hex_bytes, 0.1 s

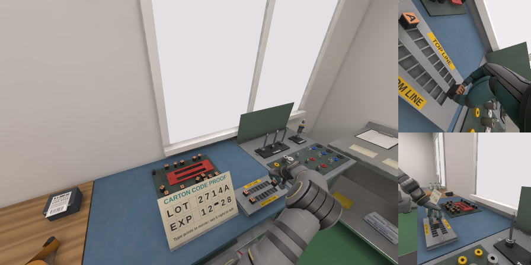R 417 653 554, 28 96 7, -41 6 91, 9, tips 13 24 104, 13 53 105, 6 38 52. Base. Head -26 31. Camera 743, 0 52 85, 100 0 0

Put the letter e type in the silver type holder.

7FC7FA805800800800FFF800800800800800800800800800800800800800800
